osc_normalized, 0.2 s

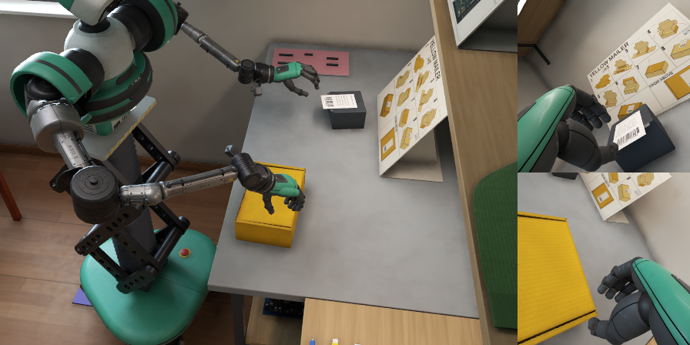R 549 -80 950, 0 1 -100, 58 81 1, 35, tips 15 22 125, 21 72 125, 4 72 126, -12 73 121, -28 75 109. L 454 463 931, 63 30 -72, -66 -29 -70, 30, tips 15 -25 124, 21 -69 126, 4 -69 125, -12 -70 121, -27 -72 109. Base. Camera 868 -988 2000, -28 66 -70, 93 38 -1

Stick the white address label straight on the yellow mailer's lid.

[0.000, 0.000, 0.000, 0.000, 0.000, 0.000, 0.26, 0.000, 0.000, 0.000, 0.000, 0.000, 0.000, 0.000, 0.000, 0.000, 0.000, 0.000, 0.000, 0.000, 0.000, 0.000, 0.000, 0.000, 0.000, 0.000, 0.000, 0.000, 0.38, 0.000, 0.000, 0.000, 0.000, 0.000, 0.000, 0.000, 0.000, 0.000, 0.000, 0.000, 0.000, 0.000, 0.000, 0.000, 0.000, 0.000, 0.000]
